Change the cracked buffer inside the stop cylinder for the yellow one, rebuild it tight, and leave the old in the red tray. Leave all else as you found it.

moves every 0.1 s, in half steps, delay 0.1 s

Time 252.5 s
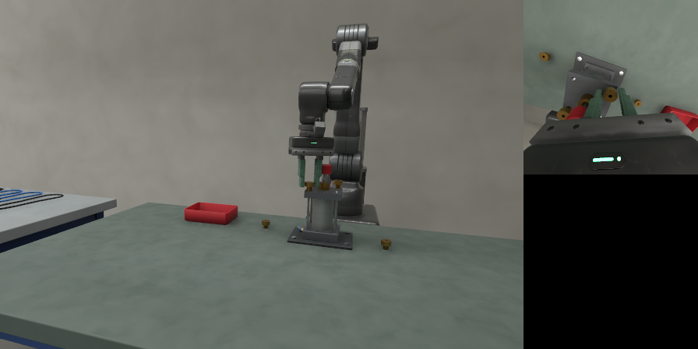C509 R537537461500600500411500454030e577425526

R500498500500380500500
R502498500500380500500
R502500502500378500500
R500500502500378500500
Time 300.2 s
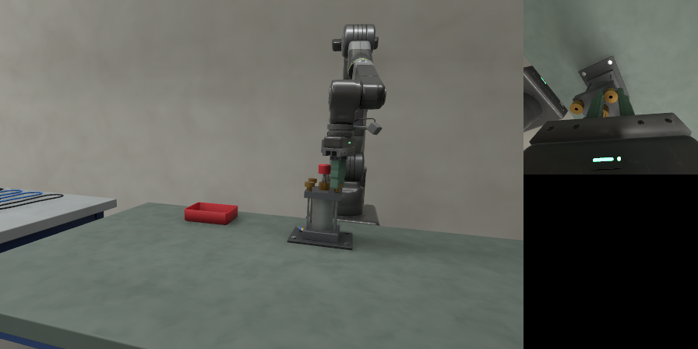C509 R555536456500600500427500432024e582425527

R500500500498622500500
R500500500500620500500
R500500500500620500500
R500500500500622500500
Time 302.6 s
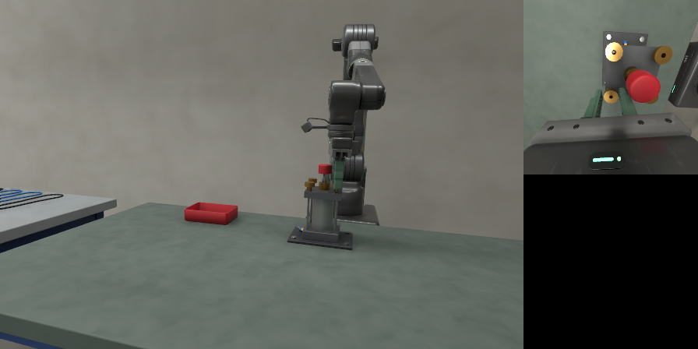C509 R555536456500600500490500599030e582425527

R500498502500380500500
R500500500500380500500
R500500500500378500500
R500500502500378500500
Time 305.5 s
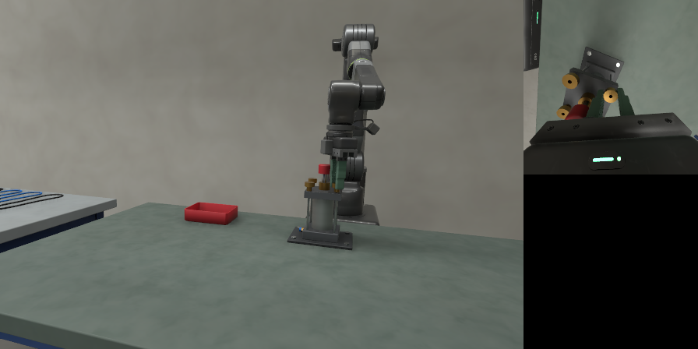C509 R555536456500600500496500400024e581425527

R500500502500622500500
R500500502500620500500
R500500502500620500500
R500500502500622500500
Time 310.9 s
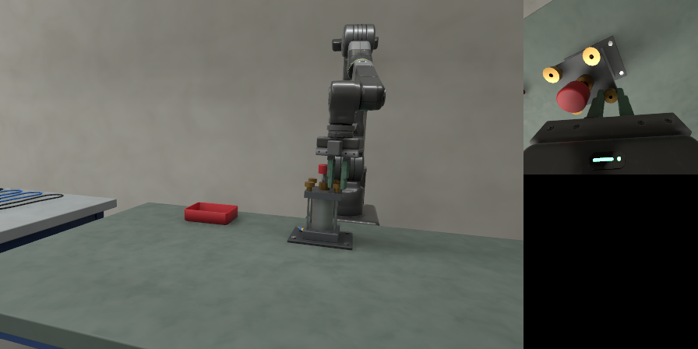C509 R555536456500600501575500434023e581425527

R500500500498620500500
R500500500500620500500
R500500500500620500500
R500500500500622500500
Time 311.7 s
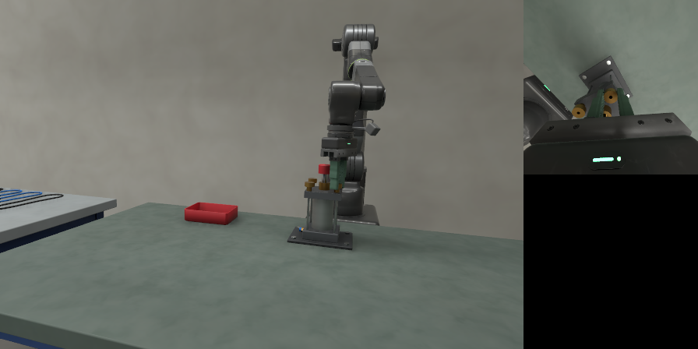C509 R555536456500600500419500441023e581425527

R500500500500622500500
R500500502500620500500
R500500502500620500500
R500500502500622500500
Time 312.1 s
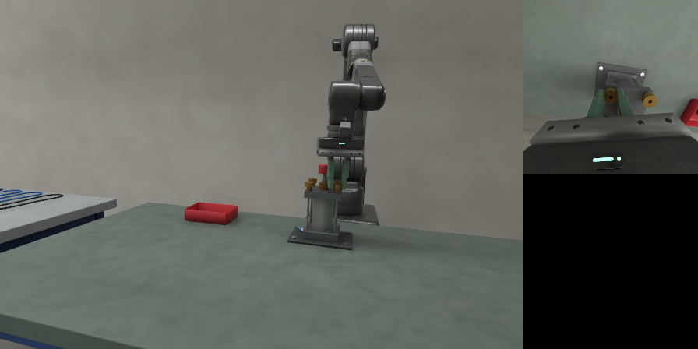C509 R555536456500600500403500526023e581425527

R500500502500622500500
R500500502500620500500
R500500502500620500500
R500500502500622500500
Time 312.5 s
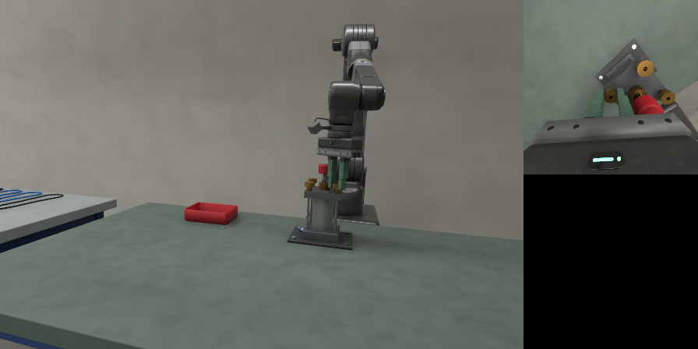C509 R555536456500600500471500596023e581425527

R500500502500622500500
R500500502500620500500
R500500502500620500500
R500500502500622500500
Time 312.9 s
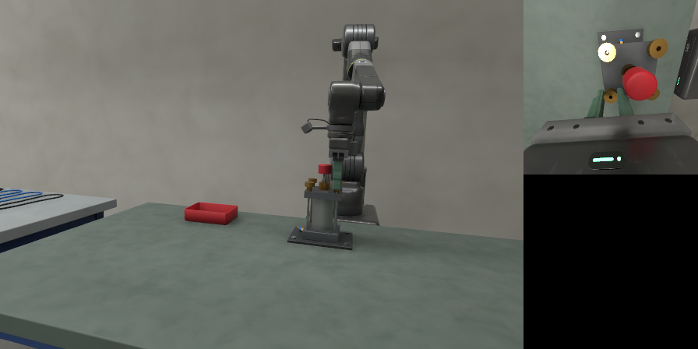C509 R555536456500600500546500589023e581425527

R502500502500622500500
R502500502500612500510
R502500502500572500507
R500500500500520500500
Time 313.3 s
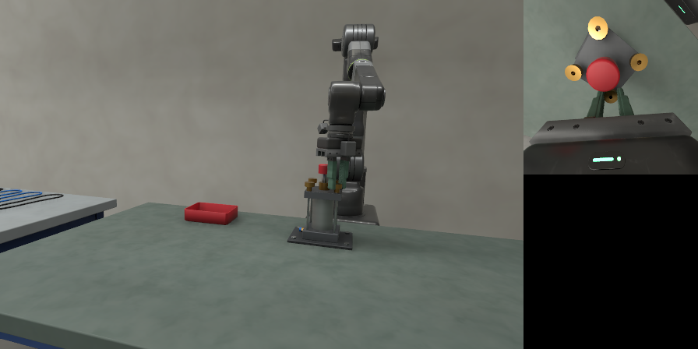C509 R555536456500600500594500533023e581425527

R500500500500456500500
R500500500500406500500
R500498502500384500500
R500498502500380500500
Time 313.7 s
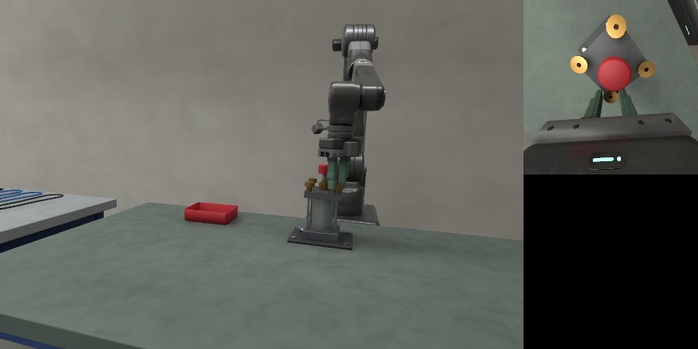C509 R555536456500600500554500584030e581425527

R500498502500380500500
R500500500500378500500
R500500500500378500500
R500500500500380500500
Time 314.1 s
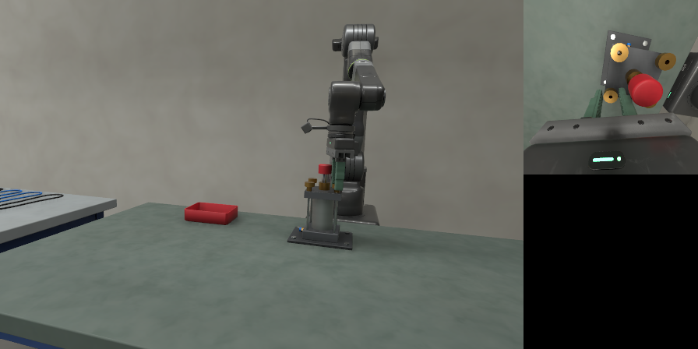C509 R555537456500600500479500598030e581425527

R500500502500380500500
R500500502500380500500
R500498502500378500500
R500498502500378500500
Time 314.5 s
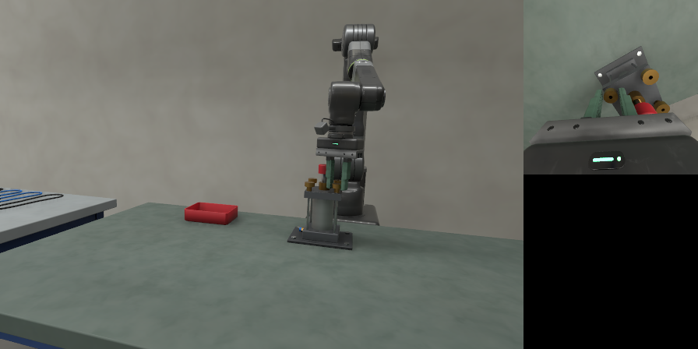C509 R555537456500600500411500545030e581425527

R500498500500380500500
R500500500500380500500
R500500502500380500500
R500500502500380500500
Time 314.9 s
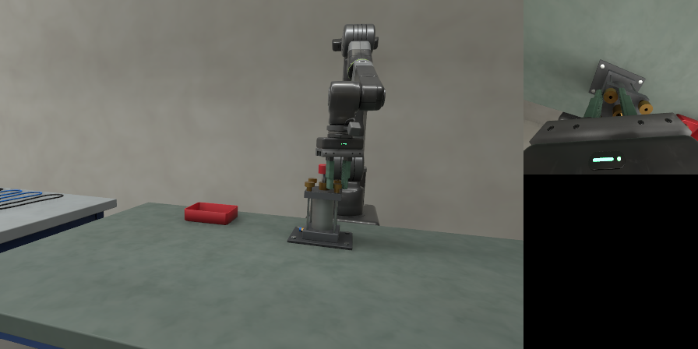C509 R555537456500600500409500459030e581425527

R500498502500378500500
R500498500500378500500
R500500500500380500500
R500500502500380500500
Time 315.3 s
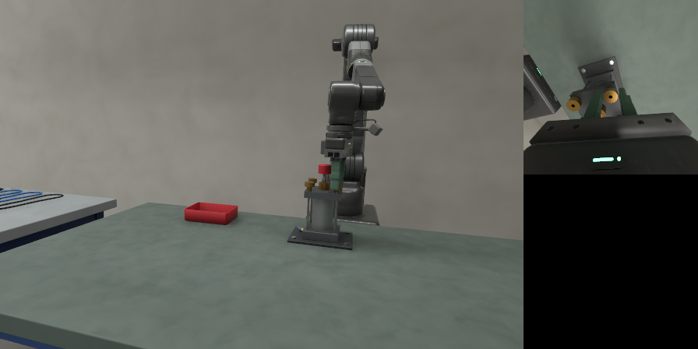C509 R555537456500600500486501401030e581425526

R500500502498378500500
R500498502498378500500
R500498502500380500500
R500500500500388500470
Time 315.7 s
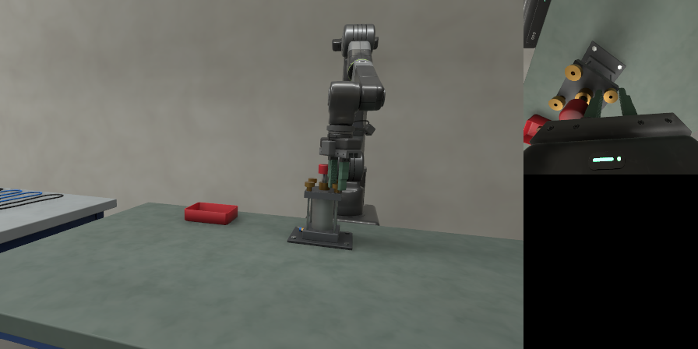C509 R555536456500600500569500427030e581425527

R500500500500428500500
R500500502500472500500
R500498502500494500500
hold
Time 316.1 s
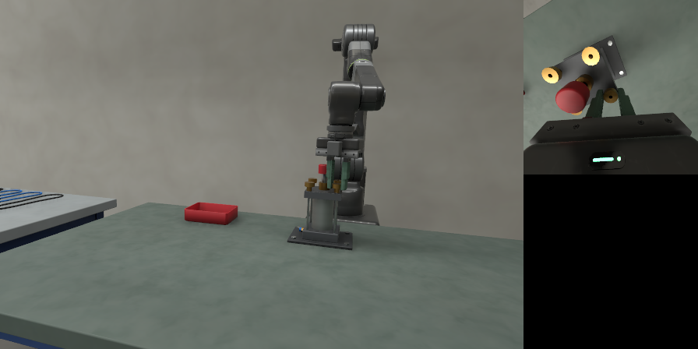C509 R555537456500600500583500444024e581425527

hold
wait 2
R500498502500550500500
R500498502500600500500
R500498502500618500500
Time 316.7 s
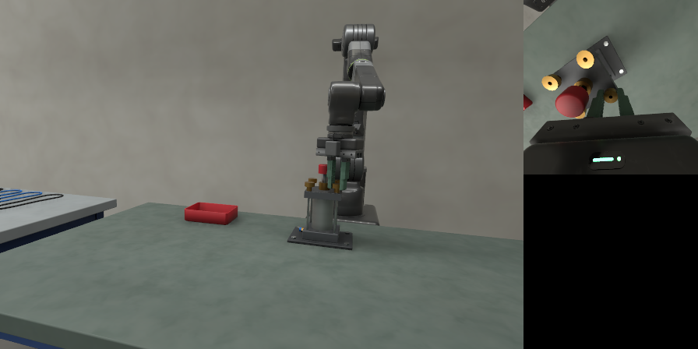C509 R555537456500600500558500419023e581425527

R500498502500620500500
R500498502500622500500
R500498502500622500500
R500498502500620500500
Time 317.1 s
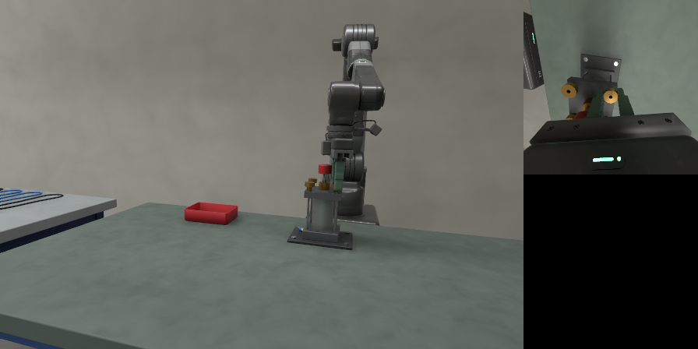C509 R555537456500600500463500407023e581425527

R500500502500620500500
R500500502500620500500
R500500502500622500500
R500500502500622500500
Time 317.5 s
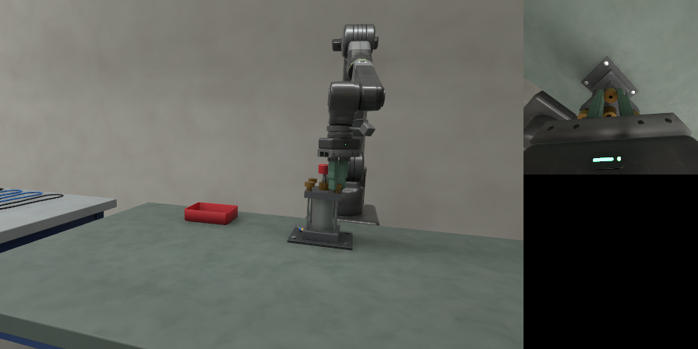C509 R555537456500600500408500460023e581425527

R500500502500620500500
R500500502500620500500
R500500502500622500500
R500500502500622500500
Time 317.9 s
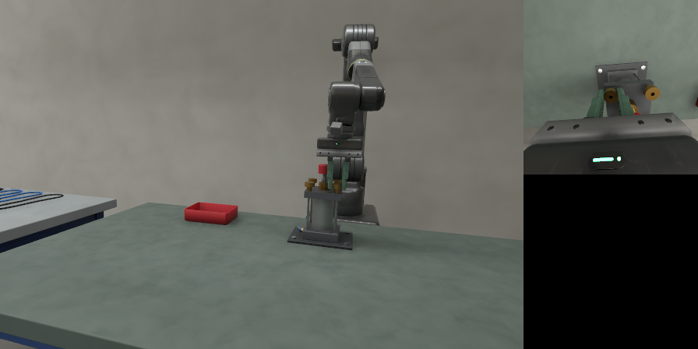C509 R555537456500600500412500547023e581425527

R500500502500620500500
R500500502500620500500
R500500502500622500500
R500500502500622500500
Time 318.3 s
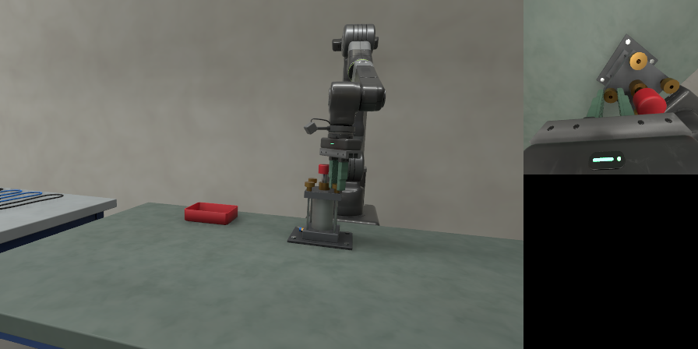C509 R555537456500600500482500598023e582425527

R500500502500620498500
R500500502500620498500
R500500502500622500500
R500500502500622500500
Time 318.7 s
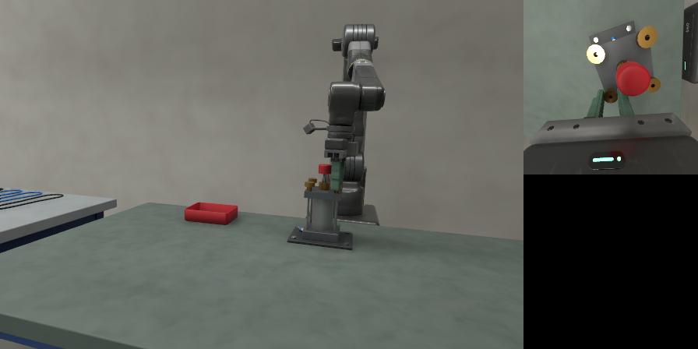C509 R555537456500600500565500576023e581425527

R500500502500612500510
R500500502500572500507
R500500500500520500500
R500500502500456500500
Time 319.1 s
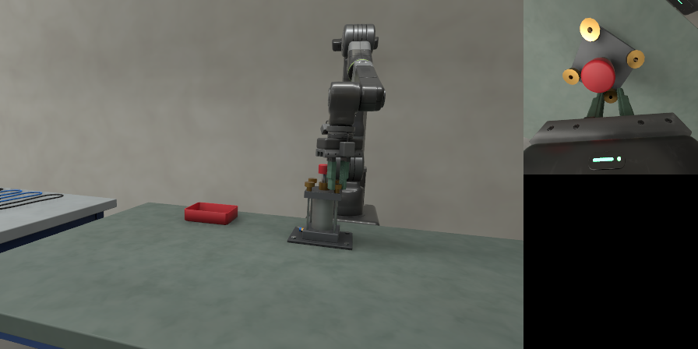C509 R555537456500600500595500533029e581425527

R500498502500406500500
R500498502500384500500
R500498500500380500500
R500500500500380500500
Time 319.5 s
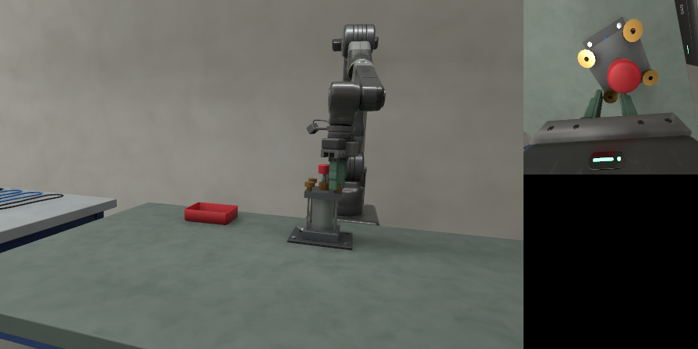C509 R555537456500600500545500589030e581425527

R500500500500380500500
R500500502500378500500
R500498502500378500500
R500498502500380500500
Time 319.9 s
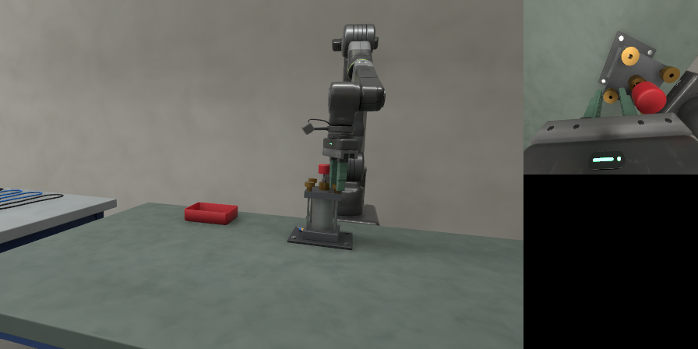C509 R555537456500600500448500585030e581425527

R500498500500380500500
R500500500500378500500
R500500502500378500500
R500498502500380500500
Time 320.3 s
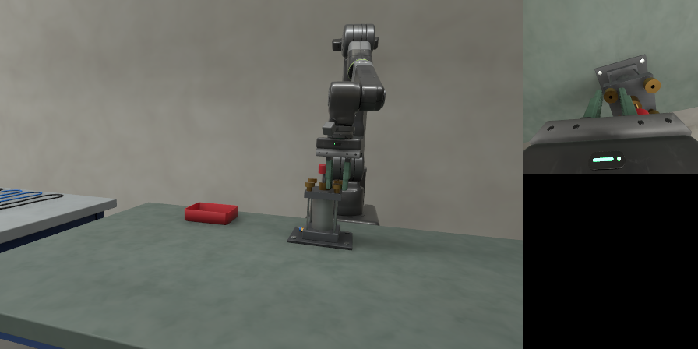C509 R555537456500600500403500524030e581425527

R500498502500380500500
R500500500500380500500
R500500502500380500500
R500498502500378500500
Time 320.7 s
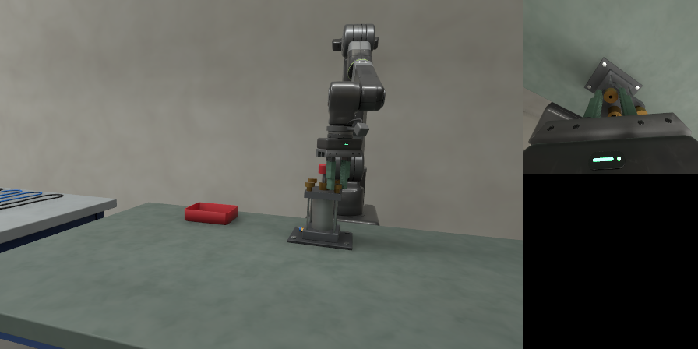C509 R555537456500600500420500439030e581425527

R500498502500378500500
R500498500498380500500
R500500500498380500500
R500500502500380500500
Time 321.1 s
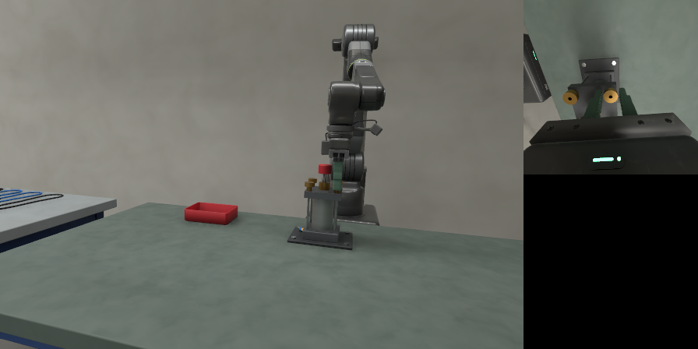C509 R555537456500600500498500400030e581425527

R500500502500378500500
R500498500500378500500
R500498502500388500470
R500498502500428500500
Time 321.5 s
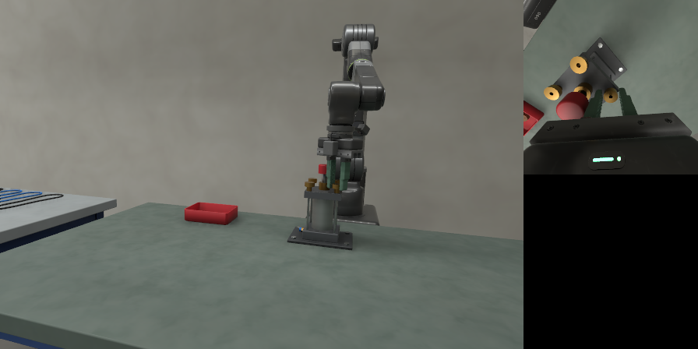C509 R555537456500600501580500439030e581425527

R500500502498472500500
R500500500498494500500
hold
hold
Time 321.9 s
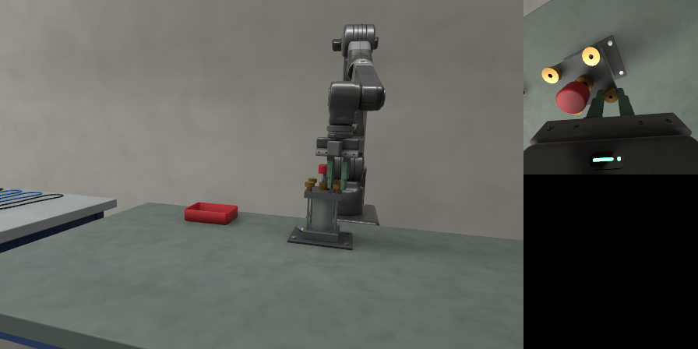C509 R555537456500600500583500444024e581425527

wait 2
R500498502500546500500
R500498502500592500500
R500498502500612500500
R500498502500612500500
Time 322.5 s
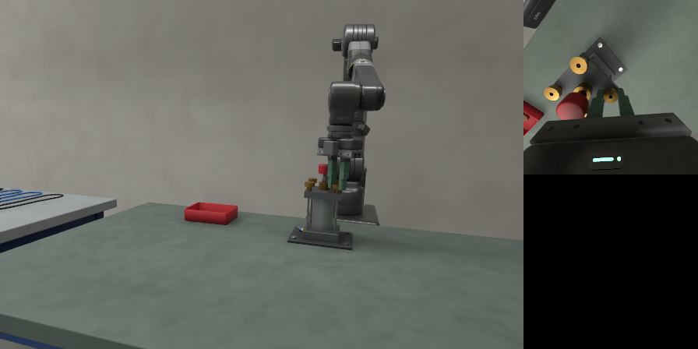C509 R555537456500600500543500410024e582425527

R500498502500612500500
R500498502500612500500
R500500502500612500500
R500500502500612500500
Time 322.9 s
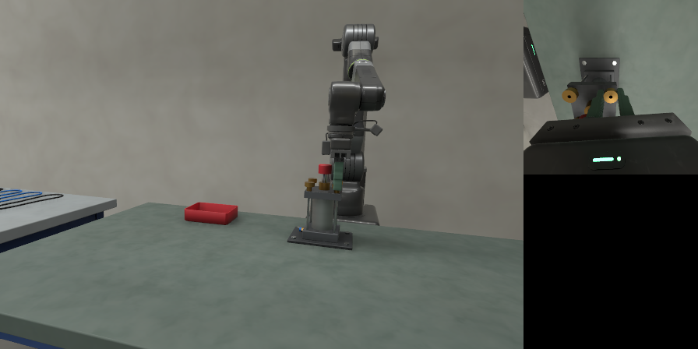C509 R555537456500600500462500407024e582425527

R500500502500612500500
R500500502500612500500
R500500502500614500500
R500500502500610500500
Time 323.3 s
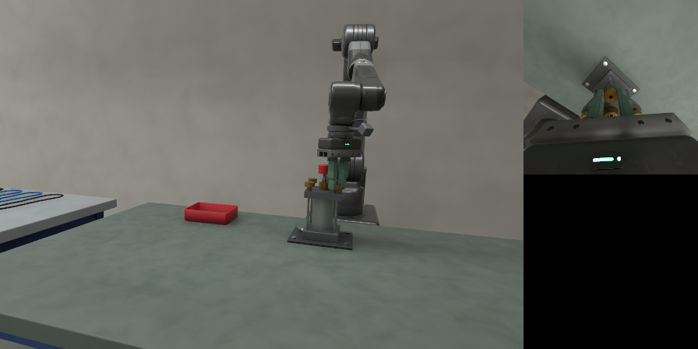C509 R555537456500600500406500466024e581425527

R500500502500588500500
R500500502500566500500
R500500502500556500500
R500498502500554500500
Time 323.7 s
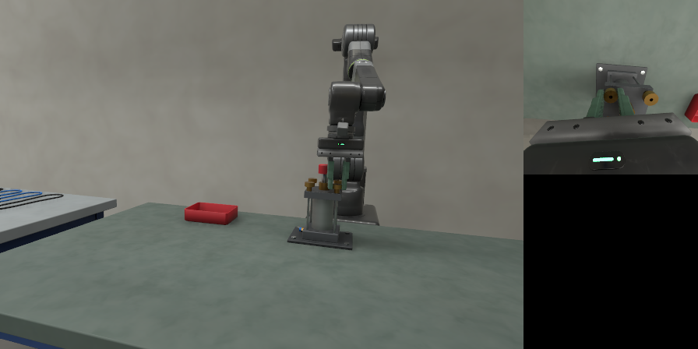C509 R555537456500600500403500525024e581425527

R500498502500554500500
R500498502500554500500
R500498502500554500500
R500498502500552500500
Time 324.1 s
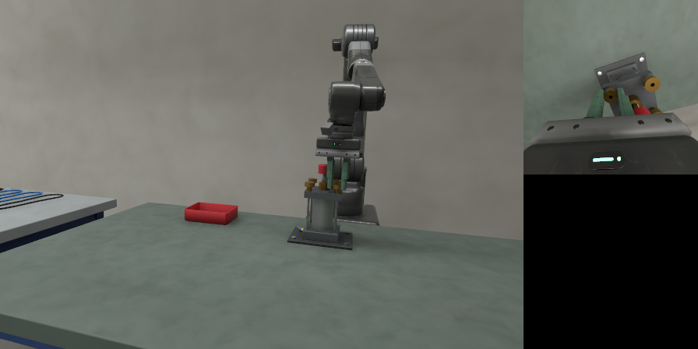C509 R555537456500600500421500561024e581425527

R500498502500552500500
R500498502500554500500
R500498502500554500500
R500498502500552500500
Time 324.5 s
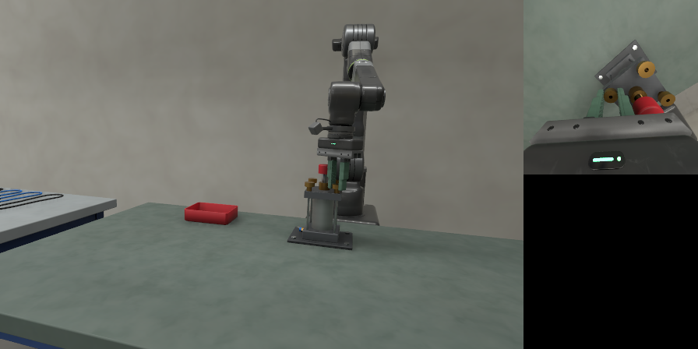C509 R555537456500600500446500584024e581425527

R500498502500540500500
R500500502500498500500
hold
hold
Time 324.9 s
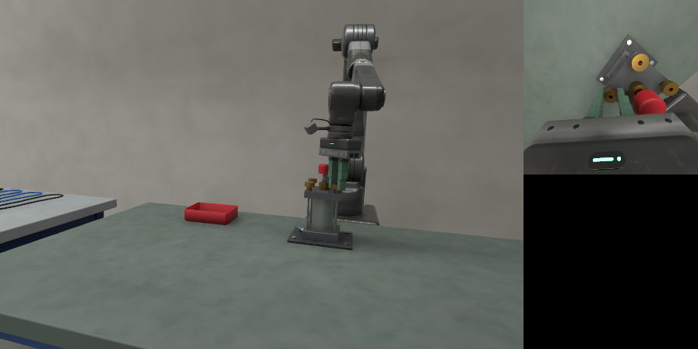C509 R555537456500600500453500588023e581425526

hold
hold
R500498502500498500510
R500498502500498500507
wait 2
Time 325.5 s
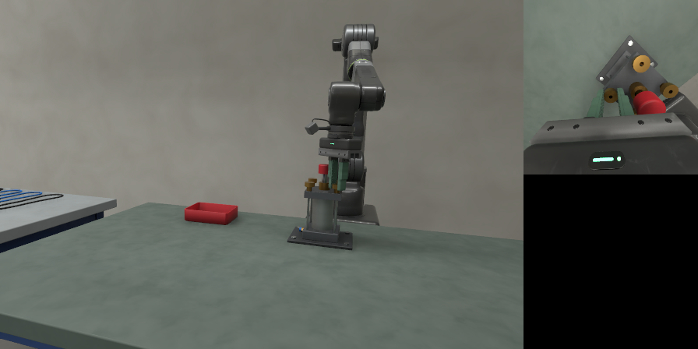C509 R555537456500600500452500588023e581425527

hold
hold
R500500500
hold
hold
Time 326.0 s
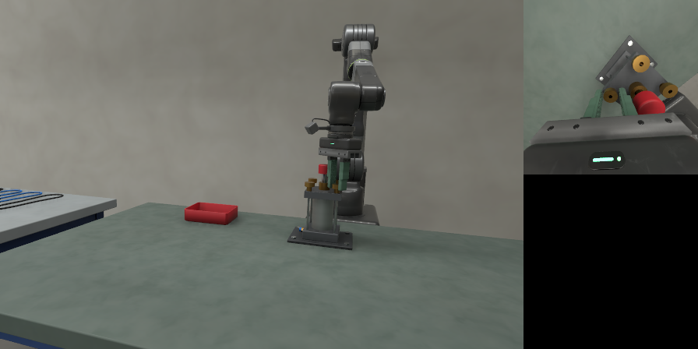C509 R555537456500600500452500588030e581425526

hold
R500482502
R500462502
R500430502
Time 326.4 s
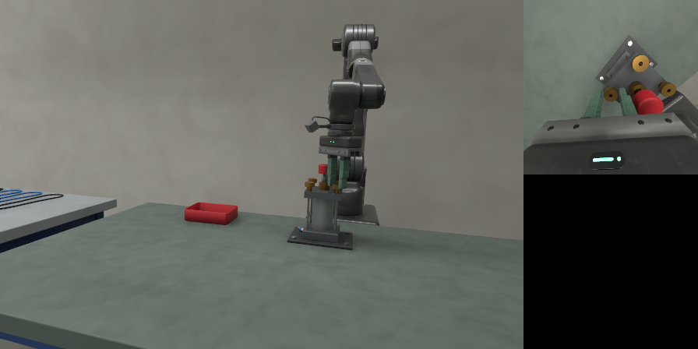C509 R555533456500600500452500588030e582424529

R501406506
R498406523
R496424545500500500540
R495442574
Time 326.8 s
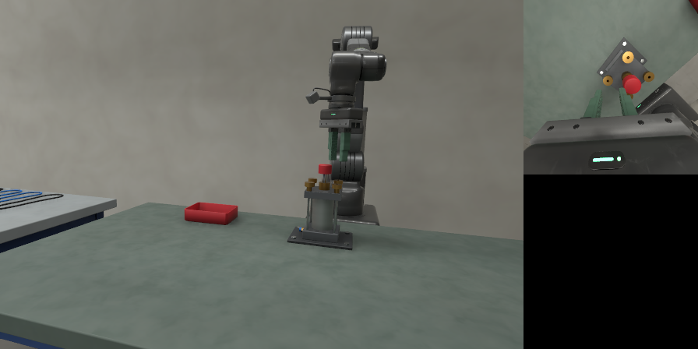C509 R554515460500600500452500588030e584423542

R493454590
R495468576
R496480547
R497492521
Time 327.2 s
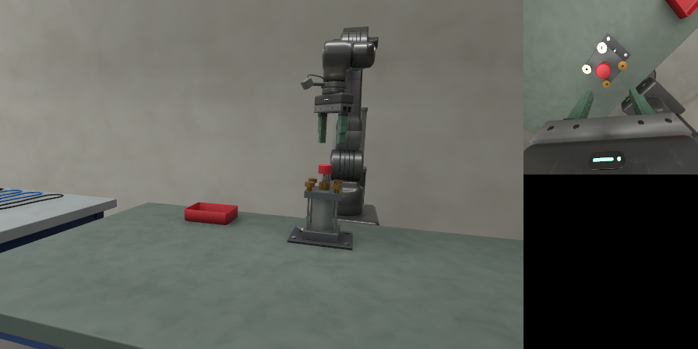C509 R553507476500600500452500588070e586423558

hold
hold
hold
hold
